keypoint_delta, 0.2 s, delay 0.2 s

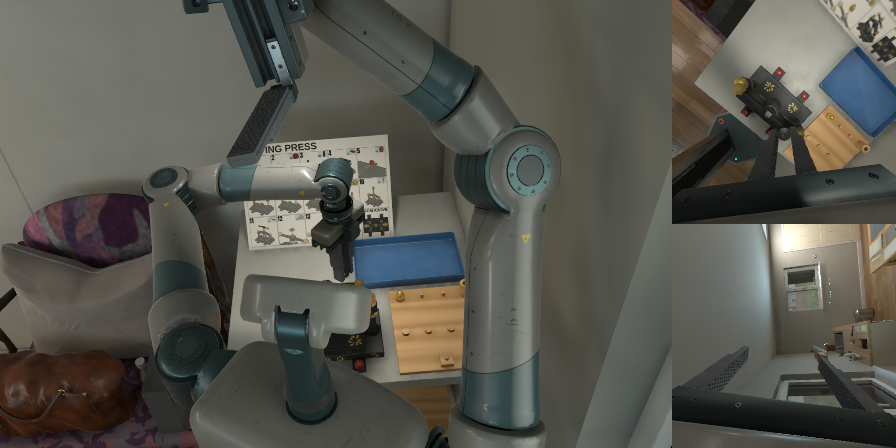R -107 216 422, -15 -9 -98, 22 97 -12, 128. L -59 1023 1004, 1 100 1, 60 -1 80, 22. Base. Camera 2119, -5 66 75, 100 7 0

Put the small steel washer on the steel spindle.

R500500500501500500501500500 L458506499485501482511500516 B500500500
